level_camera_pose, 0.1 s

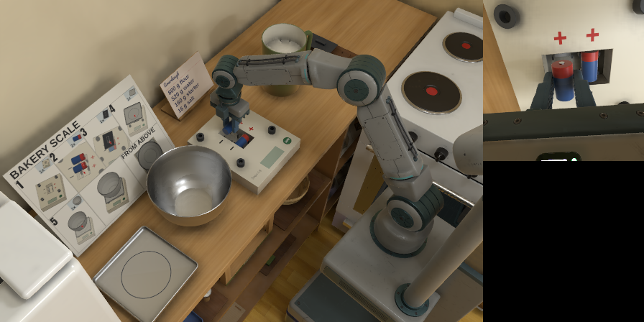R -33 1101 911, 2 100 0, 79 -1 -62, 25. Camera 1182, 0 82 58, 100 0 0
R492775478502600500579499438025

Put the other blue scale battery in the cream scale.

R492777478501600500579499438000
